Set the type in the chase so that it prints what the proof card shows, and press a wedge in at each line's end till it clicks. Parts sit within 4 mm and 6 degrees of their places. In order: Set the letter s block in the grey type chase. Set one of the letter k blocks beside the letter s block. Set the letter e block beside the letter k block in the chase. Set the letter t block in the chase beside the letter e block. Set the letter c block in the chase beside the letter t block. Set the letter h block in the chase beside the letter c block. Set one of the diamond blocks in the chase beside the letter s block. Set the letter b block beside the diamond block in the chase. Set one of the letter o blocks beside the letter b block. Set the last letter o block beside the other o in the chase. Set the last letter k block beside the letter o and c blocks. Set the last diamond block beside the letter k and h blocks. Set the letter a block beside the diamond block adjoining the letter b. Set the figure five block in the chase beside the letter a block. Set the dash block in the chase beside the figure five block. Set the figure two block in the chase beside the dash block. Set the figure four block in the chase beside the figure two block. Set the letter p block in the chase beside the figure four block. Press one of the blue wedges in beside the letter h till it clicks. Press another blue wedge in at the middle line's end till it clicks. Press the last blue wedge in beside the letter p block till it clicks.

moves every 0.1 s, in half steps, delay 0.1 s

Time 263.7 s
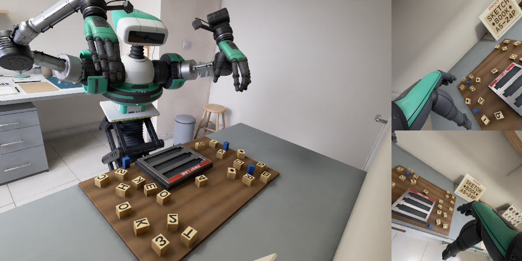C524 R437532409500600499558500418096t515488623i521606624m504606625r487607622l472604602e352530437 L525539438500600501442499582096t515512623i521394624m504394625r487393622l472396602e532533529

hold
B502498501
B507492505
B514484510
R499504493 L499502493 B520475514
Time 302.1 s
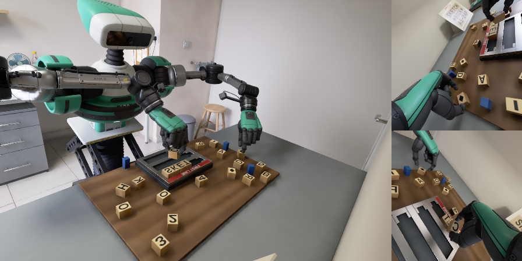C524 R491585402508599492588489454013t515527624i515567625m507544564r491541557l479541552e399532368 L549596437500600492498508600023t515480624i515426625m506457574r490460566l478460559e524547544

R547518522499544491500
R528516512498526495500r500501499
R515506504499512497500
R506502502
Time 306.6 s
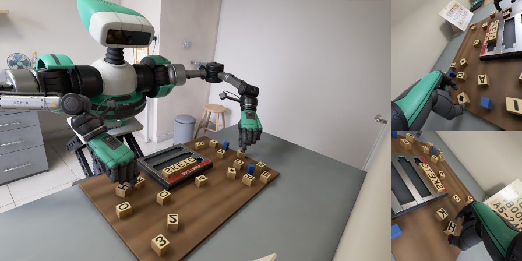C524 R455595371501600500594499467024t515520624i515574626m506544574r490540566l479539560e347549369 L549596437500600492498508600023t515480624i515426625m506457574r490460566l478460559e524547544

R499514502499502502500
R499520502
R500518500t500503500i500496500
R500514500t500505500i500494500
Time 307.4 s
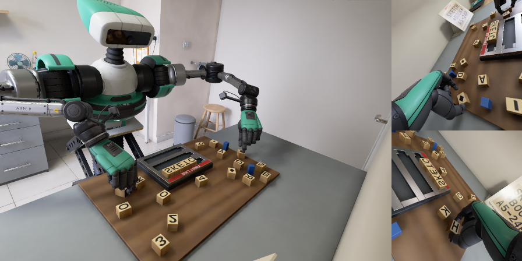C524 R455600371500600499594500466016t515525624i515567626m506544574r490540566l479539560e348550369 L549596437500600492498508600023t515480624i515426625m506457574r490460566l478460559e523547544

R500498500t500506499i501492498m500500499r500500499l500500499
R500484500t501513497i502486496m500500497r500500497l501500497
R501468503t502518495i503483494
R513448510498504499500m500500497r500500497l501501497e514478493
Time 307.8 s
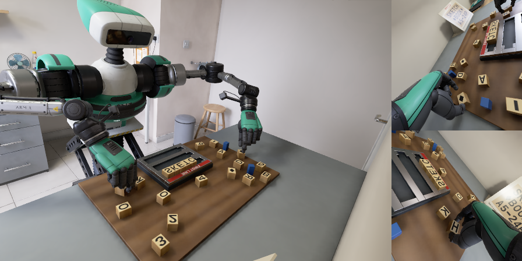C524 R455597371500600499594499466014t515526624i515565625m506544571r490540564l479539557e348550369 L549596437500600492498508600023t515480624i515426625m506457574r490460566l478460559e524547544

R527438523499506497500t501518495i502483494m500500497r500500497l501500497e531468489
R548440540497512497500i502483495m500500497r500500497l500500498
R566454554497516497500m500500497r500500497l500500498
R580474567497520497500
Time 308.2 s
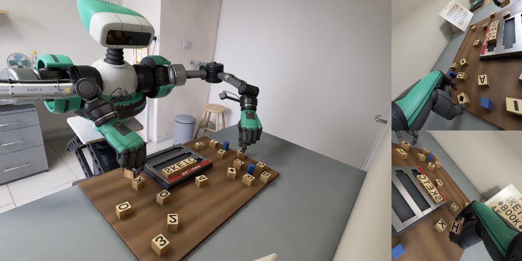C524 R464586378502600498591497459014t515526624i515565625m506544568r490540560l479540554e359543366 L549596437500600492498508600023t515480624i515426625m506457574r490460566l478460559e524547544

R588486573496522494500m500500497r500501497l500501498e626458487
R593494577495522491500e635456499
R593498577495522491500t502517496m500500497l500501498e642462513
R590498578497522492500m500501498r499501498e639470525
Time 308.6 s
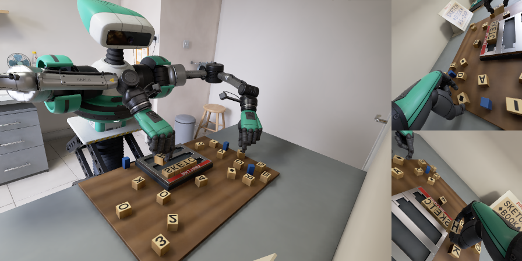C524 R483584393506600494584492446014t515526624i515565625m507544565r490541558l479541552e386534365 L549596437500600492498508600023t515480624i515426625m506457574r490460566l478460559e524548544

R589500577497522492500e635478536
R581506570497520492500e621486543
R569514558497516492500m500500499r500502499l500501499e601494543
R550516541498512495500
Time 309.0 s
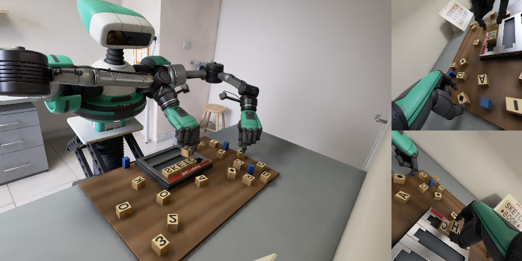C524 R500585406509599491575487435014t515526624i515566625m507545563r490542556l478541551e411531373 L549596437500600492498508600023t515480624i515426625m506457574r490460566l478460559e524548544

R534516528499508497500
R517510516499506497500
R508506508
hold
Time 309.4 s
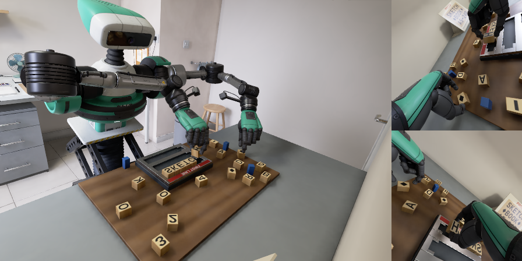C524 R505588410510599490571486432014t515526624i515566625m507545562r490543556l478542551e418532377 L549596437500600492498508600023t515480624i515426625m506457574r490460566l478460559e524548544

hold
hold
R502510501497500501500 L499508502501500498500
R502520501493502501500 L501516503
R499522497 L501520503
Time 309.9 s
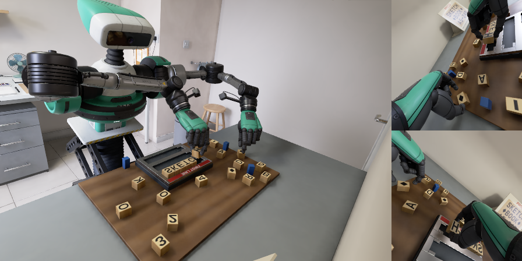C524 R505590410510599488571485432014t515526624i515566625m507545562r490543556l478542551e419533377 L549598437501600493498507600023t515480624i515426625m506457574r490460566l478460559e524548544

R496514494 L501518503500498500500t500498500i500503500
R495510496 L499514502t500496500i500505500
R496510498 L498508499t500496500i500505500
R496508505 Lt500496500i500506500
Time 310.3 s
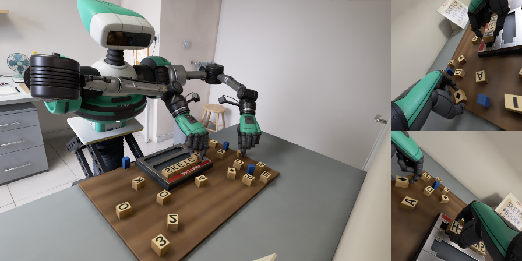C524 R505593409510599487571484432014t515526624i515566625m507545562r490543556l478542551e419534377 L549601437501600493497507600018t515476624i515430626m506457574r490460566l478460559e524549544

R492506508 Lt500497500i500506500
R496506505505500504500 Lt500497500i500506500
R501508498509500510500 Li500504499
R504512495513500514500 Lt501490498i502510497m500500498r500500498l501500499
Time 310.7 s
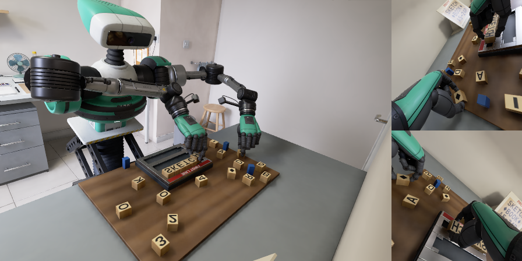C524 R504594410507599490571488431014t515527624i515566626m507545562r490543556l478542551e419535377 L549601437501600493497507600015t515475624i515433626m506457574r490460566l478460559e524549544

R506510496515500515500t501512497i502486496 Lt502484496i503516495m500500497r500500497l501500497
R505506498510500511500t500504499i500495499 Lt502483495m500500497
Rt500499500i500501500 Lt501482495i502517495m500500497r500500497l501500498
Ri500501500 Lm500500497r500500497l500500498
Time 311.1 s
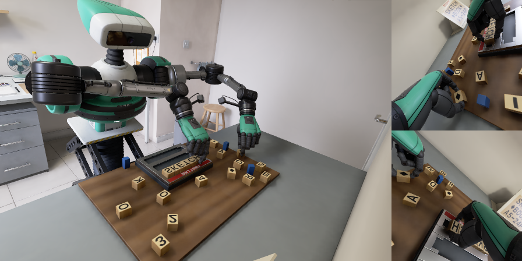C524 R505595409500600497572498431015t515526624i515567626m507545562r490543556l478542551e420537377 L549601437501600493497507600013t515474624i516434625m506457571r490460563l479460556e524549544

Rt501498500i501502500 Lm500500497l500500498
Rt501498500i501502500 Lm500500497r500500497l500500498
Rt501496500i500503500
Ri500503500 Lm500500497r500499497l500499498
R499494502t500496500i499503500e497492501
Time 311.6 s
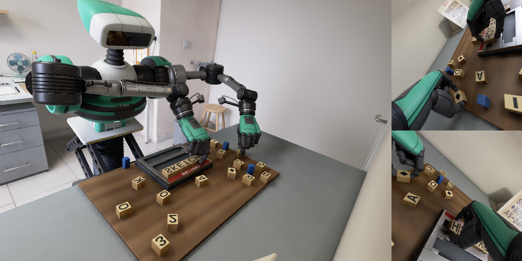C524 R505595410500600497572498431019t515524624i515570626m507545562r490543556l478542551e420537377 L549601437501600493497507600013t515474624i515434625m506457567r490460559l479460554e524549544

R499480502t500497500e497484503
R492460492500494500500t500497501i500504500m500499504r500498504l500498503e481480494 L491492496500498500500t502483496m500499498r499499498l500499499
R482448477500484500500i500502500m500499506e459480480 L474482489498492499500
R468442453503468499500t500500501m500500507r500498507l501498506 L453460473497486497500
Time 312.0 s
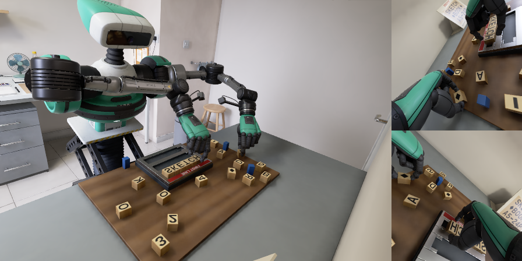C524 R504591409499600497574498433024t515520624i515574626m507544565r490542558l478541552e416533375 L548600437500600493496507600014t515474624i515434625m506456564r490458557l478459552e523548544

R449452432503452499500t500501500i500499500m500500506l501500504 L427448462499478497500m500499499r500498499l500499499
R433466412503438497500m500500505l501500502 L405444448497472497500
R422482399503430497500m500500504r500500502l500500502 L391454440495466496500
R420494394505424498500r500500502e346548469 L385470438494464498500e514458436
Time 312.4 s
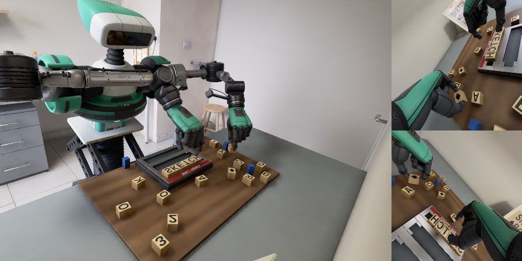C524 R493582395502600498593498463023t515521625i515574626m507544572r490541563l479540557e390538364 L533591428504600491481510598014t515474624i515434625m506455563r490457556l478458551e525544539

R420498394504424495500r500500502l500500502e367546486 L385482438494464498500e517452414
R423504395504424495500r500500502e394546498 L389494439494466498500e512454396
R422518397502426494500e425548503 L389500439492466499500e506456381
R425530400502428494500l500499501e453542504 L389498439492464499500
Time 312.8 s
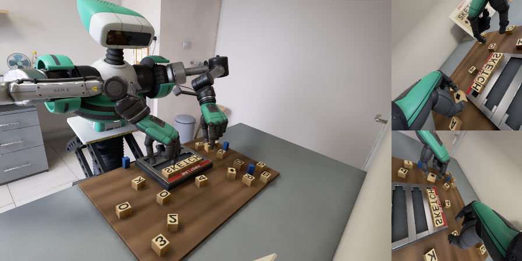C524 R477582374504600501599495514023t515521625i515574626m507544574r490540566l478540559e367547363 L510587416509599489458514590014t515474624i515434625m506455563r490457556l478458551e527534520

R432544410502434494500e475534502 L385498438492464499500
R443550425502444496500 L388502441492466499500
R460548446501460498500 L399504446492470499500
R475540467499474497500l501500500 L418508458494474499500
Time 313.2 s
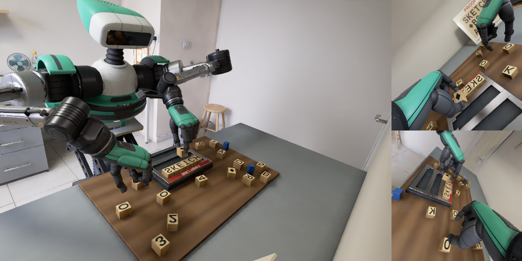C524 R464591357507600504584492554023t515521625i515574626m507544574r490540566l478539560e364553364 L488587404513598487438519576014t515474624i515434625m506455563r490457556l478458551e520528489

R487524484498486499500 L441508470496482500500
R492510492500494500500 L462508482497488501500
L481504489e481498472
R500500500 L491502496498498499500e491494490
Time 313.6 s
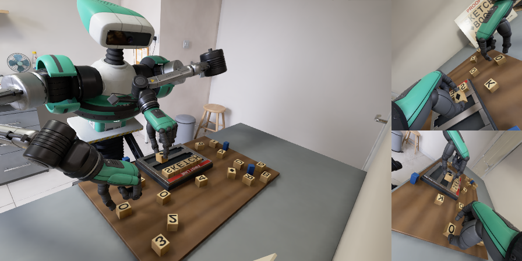C524 R461595354508600505579491561023t515521625i515574626m507544574r490540566l479539560e364554364 L477589398515598486429521567014t515474624i515434625m506455563r490457556l478458551e514528477

L498500499
hold
hold
hold
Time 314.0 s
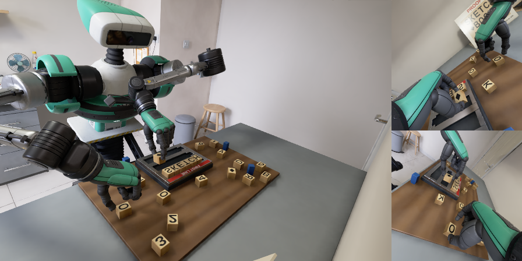C524 R461595354507600505579491561023t515521625i515574626m507544574r490540566l479539560e364554364 L476589397516598485429522567014t515474624i515434625m506455563r490457556l478458551e513527477

L503510499500498504500
L505520498501496507500
L505524498
L501520498
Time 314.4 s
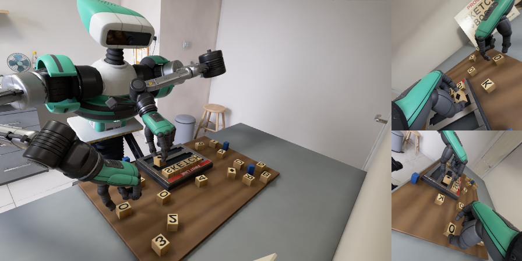C524 R461595354507600505579491561023t515521625i515574626m507544574r490540566l479539560e364554364 L477592397513598486427519566014t515474624i515434625m506455563r490457556l478458551e514529476

L494514504
L491508507
L495506502505500504500
L500508496509500510500
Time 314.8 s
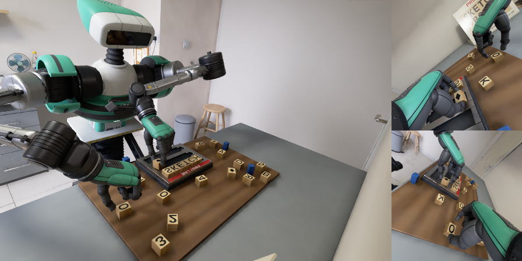C524 R461595354507600505579491561023t515521625i515574626m507544574r490540566l479539560e364554364 L476595398512598487427518566014t515474624i515434625m506455563r490457556l478458551e514531475

L504510491513500514500
L504508491513500514500t501487497i502513497
L502504494509500510500t500495499i500504499e502504501
Lt500501500i500499500
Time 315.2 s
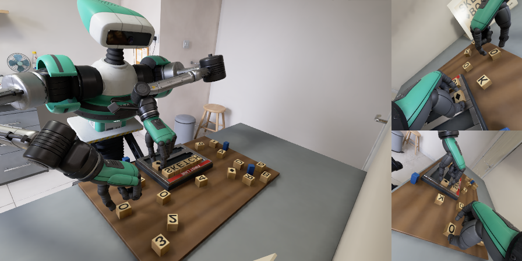C524 R461595354507600505579491561023t515521625i515574626m507544574r490540566l479539560e364554364 L476596396503600495426506567015t515474624i515434626m506455563r490457556l478458551e515533476

Lt500501500i500499500
L500500500t500502500i500499500
Lt500502500i500498500
Lt500504500i500497500
Lt501504500
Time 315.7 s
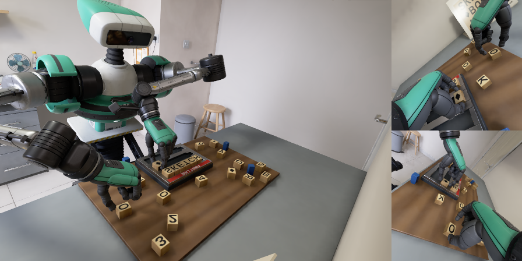C524 R461595354507600505579491561023t515521625i515574626m507544574r490540566l479539560e364554364 L476596396503600495426505567019t514477624i515431626m506455563r490457556l478458551e515532476

hold
hold
L500492500
L500482500t500501500i500499500
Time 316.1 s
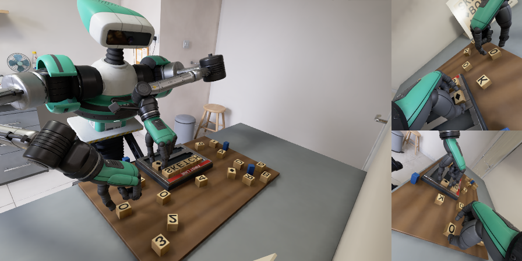C524 R461595354507600505579491561023t515521625i515574626m507544574r490540566l479539560e364554364 L476596396503600495426505567023t515480624i515430626m506455563r490457556l478458551e515532476

L513472501500508500500i500497500m500501505r500502504l500502503
L532470503499516497500m500502507r500501503l501503505
L562474507498530495500m500502507r500502507l501503505
L590484508497544492500m500500506r500501504l501501504e548508597
